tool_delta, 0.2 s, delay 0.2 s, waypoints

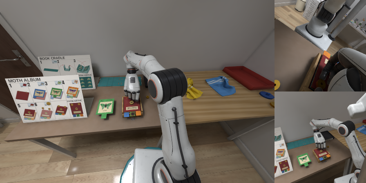R -10 539 475, 1 100 1, 6 1 -100, 9, tips 24 44 155, 25 87 155, 9 62 104, -14 57 93, -30 55 84. Base. Camera 594, 0 70 71, 100 0 0

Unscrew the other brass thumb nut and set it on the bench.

R500502500501499408491t502514494i502489495m500500492r500500493l501501494 B500500500
